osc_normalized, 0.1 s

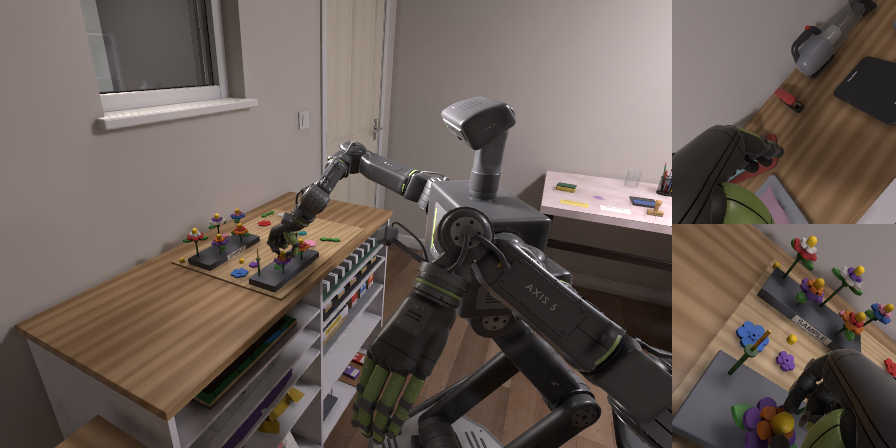R 495 -221 83, 0 1 -100, 79 -61 -1, 10, tips 18 29 106, 18 64 107, 6 43 73, -10 41 64, -22 39 58. L 336 455 236, 0 0 -100, -77 -64 0, 96, tips 15 12 123, 21 -106 124, 4 -106 125, -13 -107 122, -28 -104 102. Base. Camera 449 826 637, -10 -91 -40, -99 10 1

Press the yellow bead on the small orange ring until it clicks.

[-0.001, 0.002, 0.030, 0.000, 0.000, 0.000, 0.79, 0.000, 0.000, 0.000, 0.000, 0.000, 0.000, 0.000, 0.000, 0.000, 0.000, 0.000, 0.000, 0.000, 0.000, 0.000, 0.000, 0.000, 0.000, 0.000, 0.000, 0.000, -1.00, 0.000, 0.000, 0.000, 0.000, 0.000, 0.000, 0.000, 0.000, 0.000, 0.000, 0.000, 0.000, 0.000, 0.000, 0.000, 0.000, 0.000, 0.000]
